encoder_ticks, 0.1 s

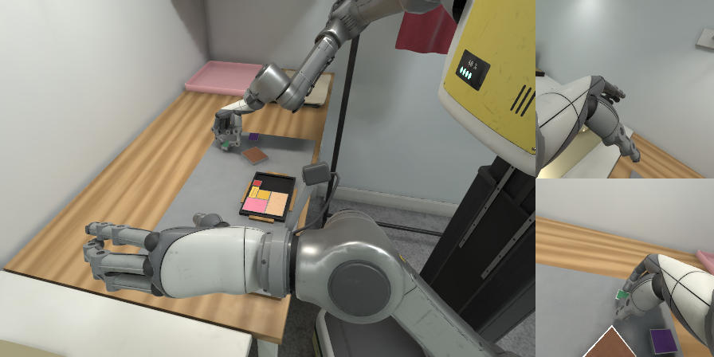R joints 8 69 -49 117 5 -53 113, 532 -393 36, 20 28 -94, 82 -57 0, 5, tips 17 35 122, 19 66 124, 7 47 74, -11 44 66. L joints 7 19 -25 128 -10 -46 88, 603 120 278, 58 -72 -39, -81 -48 -34, 104, tips 9 10 133, 25 -112 135, 7 -113 135, -11 -113 131. Torso joints 789. Base. Camera 495 369 555, -8 -75 -66, -99 12 -1
2140,2837,1496,3381,2110,1446,3338,5,17,35,122,19,66,124,7,47,74,-11,44,66,2127,2266,1759,3509,1931,1528,3052,104,9,10,133,25,-112,135,7,-113,135,-11,-113,131,789,0,0,2048

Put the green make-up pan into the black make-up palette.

2146,2847,1482,3433,2106,1417,3339,0,18,42,120,20,60,121,7,47,71,-11,45,63,2127,2267,1759,3510,1931,1526,3053,104,9,10,133,25,-112,135,7,-113,135,-11,-113,131,788,0,0,2048
